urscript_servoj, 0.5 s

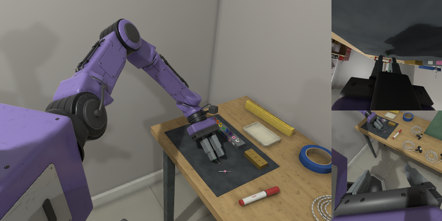R joints 132 50 74 143 100 42 -6, 301 23 1022, 13 69 -71, 99 -9 10, 94. L joints 25 109 99 90 32 -61 65, 346 553 768, 61 -54 -59, 66 75 0, 24. Torso joints 666. Base. Camera 373 -122 1412, -24 78 -58, 96 29 0
servoj([2.3072, 0.8765, 1.2911, 2.5037, 1.7428, 0.7354, -0.1099]) # right
rq_move(0) # right
servoj([0.4402, 1.9069, 1.7199, 1.5768, 0.5586, -1.0677, 1.1376]) # left
rq_move(191) # left
set_torso([0.666])
set_base([0.000, 0.000, 0.0000])

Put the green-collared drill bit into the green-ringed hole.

servoj([2.3065, 0.8728, 1.2912, 2.5009, 1.7427, 0.7349, -0.1090]) # right
servoj([0.4446, 1.8791, 1.7047, 1.5568, 0.5624, -1.0583, 1.1203]) # left
